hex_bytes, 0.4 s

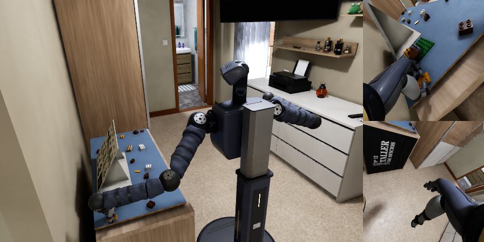R 464 746 1647, 0 100 0, -78 0 63, 96, tips 15 -12 123, 21 106 124, 4 106 125, -13 107 122, -28 104 102. L -375 902 919, 0 100 0, 7 0 -100, 7, tips 17 -31 105, 18 -63 107, 6 -43 71, -10 -40 63, -21 -39 57. Base. Camera 1681, -2 40 92, 100 5 0

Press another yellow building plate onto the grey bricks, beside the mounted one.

80080080080080080000080080080080080080080080080080080080080080080075E7404A98007FE7F2FFF8027D07F57FF8267F48017FF7C38017FB7D77F97F27DE800800800
